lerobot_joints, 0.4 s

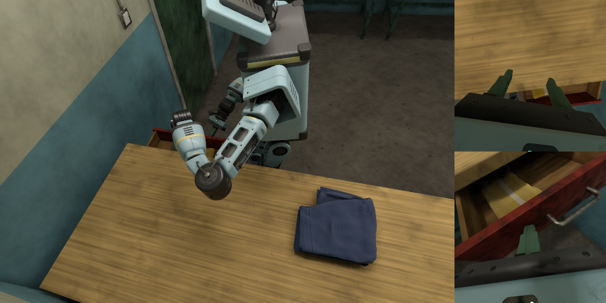R joints 13 29 -60 96 13 -20 9, 320 -18 731, 49 66 -57, 80 -59 0, 0. L joints 72 63 -76 130 70 -96 125, 335 290 984, 7 12 -99, 86 -51 0, 70. Torso joints 519. Base. Camera 22 924 1893, 13 -58 -80, -99 -9 -10
{"right_j1.pos": 13.3, "right_j2.pos": 28.8, "right_j3.pos": -60.0, "right_j4.pos": 96.0, "right_j5.pos": 13.0, "right_j6.pos": -19.9, "right_j7.pos": 8.6, "right_grip.pos": 0, "left_j1.pos": 71.9, "left_j2.pos": 62.7, "left_j3.pos": -75.6, "left_j4.pos": 130.1, "left_j5.pos": 69.6, "left_j6.pos": -95.5, "left_j7.pos": 125.0, "left_grip.pos": 64, "t1.pos": 519.1, "forward.pos": 0.0, "left.pos": 0.0, "turn_left.pos": 0.0}

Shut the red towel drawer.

{"right_j1.pos": 14.7, "right_j2.pos": 21.6, "right_j3.pos": -60.2, "right_j4.pos": 91.7, "right_j5.pos": 11.1, "right_j6.pos": -22.3, "right_j7.pos": 8.1, "right_grip.pos": 0, "left_j1.pos": 71.8, "left_j2.pos": 62.8, "left_j3.pos": -75.5, "left_j4.pos": 130.0, "left_j5.pos": 69.6, "left_j6.pos": -95.4, "left_j7.pos": 124.8, "left_grip.pos": 64, "t1.pos": 519.1, "forward.pos": -0.1, "left.pos": 0.0, "turn_left.pos": 0.0}
